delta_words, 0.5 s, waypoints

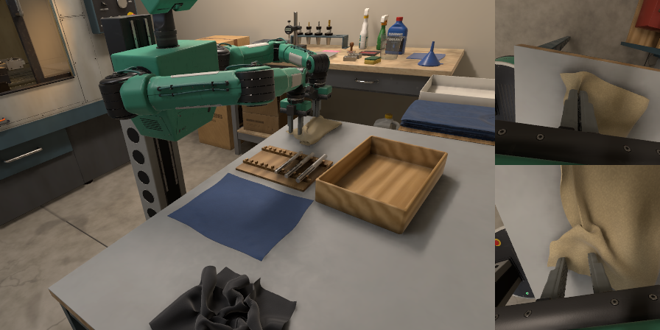R 159 498 1183, 0 100 -1, 82 0 -57, 29. L 264 479 1308, 1 100 0, 82 -1 -57, 2. Base. Camera 514, -3 48 88, 100 6 0

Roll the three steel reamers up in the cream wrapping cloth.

R left 1 down 6 away 1 tipaway 0 L right 0 tipaway 0 close 1 B500500500
